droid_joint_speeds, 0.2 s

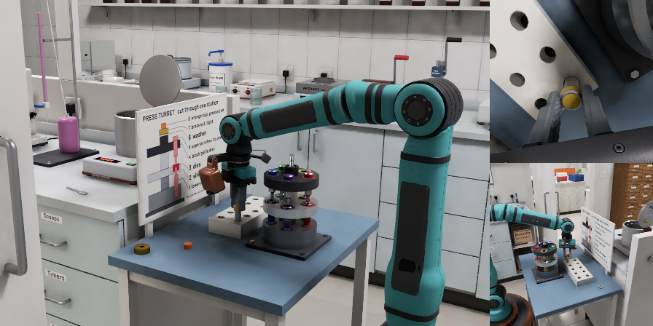R joints -4 -6 113 0 73 -74, 581 37 889, 0 0 -100, -98 20 0, 25. Camera -548 1196 1442, 67 -70 -26, -72 -69 1

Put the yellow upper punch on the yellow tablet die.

[0.00, -0.02, -0.08, 0.00, 0.11, 0.00, 0.99]
